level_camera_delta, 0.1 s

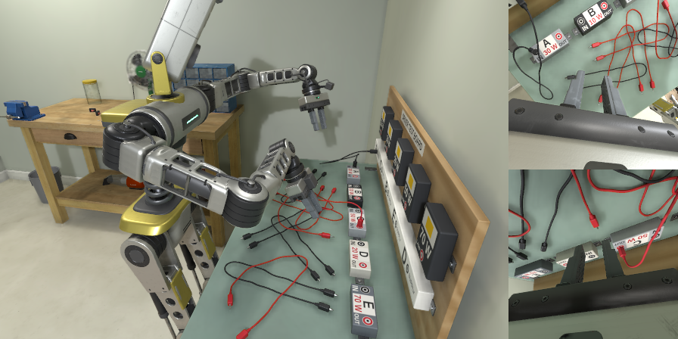R 171 530 784, 49 85 -18, 41 -4 91, 27. L 242 392 1151, 22 90 -38, -86 0 -51, 27. Base. Camera 1474, -1 44 90, 100 3 0

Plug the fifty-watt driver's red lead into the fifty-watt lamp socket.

R499511501494486491500 L500500500 B500500500
